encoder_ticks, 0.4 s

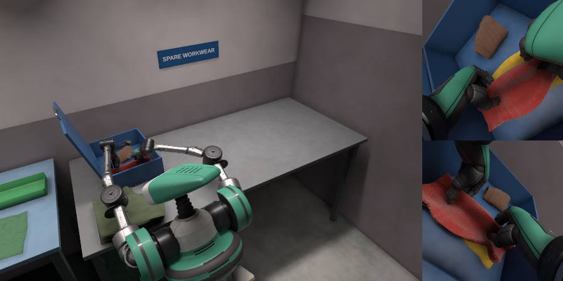R joints 132 19 -90 72 -112 69 -130, 756 -10 42, 12 1 -99, 98 14 12, 6, tips 16 39 123, 20 61 127, 3 59 127, -13 53 122, -28 52 109. L joints 130 3 -78 22 79 -86 10, 776 112 35, -29 5 -96, -95 14 29, 28, tips 15 -25 125, 21 -69 126, 4 -68 126, -12 -67 122, -28 -71 109. Torso joints 27. Base. Camera -530 304 1003, 71 -44 -55, -55 -83 -4
3549,2261,1027,2868,777,2827,569,6,16,39,123,20,61,127,3,59,127,-13,53,122,-28,52,109,3526,2085,1163,2300,2944,1067,2162,28,15,-25,125,21,-69,126,4,-68,126,-12,-67,122,-28,-71,109,27,0,0,2048

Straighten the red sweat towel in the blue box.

3548,2260,1027,2868,777,2827,570,0,19,68,109,20,39,118,4,47,121,-13,51,121,-28,52,109,3515,2141,1164,2407,2941,1057,2210,5,15,-33,124,21,-60,126,4,-61,125,-12,-57,122,-28,-62,109,27,0,0,2048
